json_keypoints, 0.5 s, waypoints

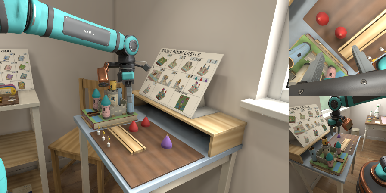R 514 257 160, 9 -1 -100, -22 -98 -1, 58. Camera 334 -547 415, 28 91 -29, 96 -28 4
{"arm": {"points": [502.6, 258.4, 279.1, 522.2, 294.7, 159.9, 505.0, 218.8, 159.4]}}

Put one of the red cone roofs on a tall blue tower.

{"arm": {"points": [530.3, 242.1, 172.5, 539.0, 279.7, 52.4, 521.8, 203.8, 52.6]}}
